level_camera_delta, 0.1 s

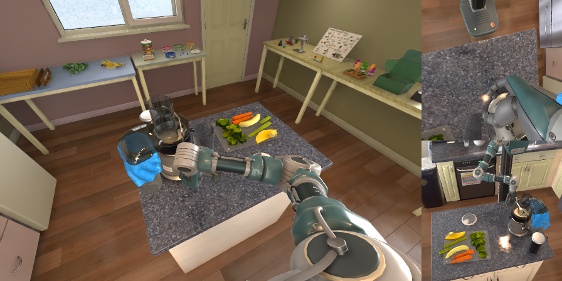R -40 588 400, 29 60 74, -38 78 -49, 36, tips 15 21 124, 24 72 126, 6 72 126, -10 40 66, -22 39 60. Base. Head -28 45. Camera 724, 0 71 71, 100 0 0

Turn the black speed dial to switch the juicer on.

R492511502512485496502t500500500i500502500m500500500r500500500l501500499
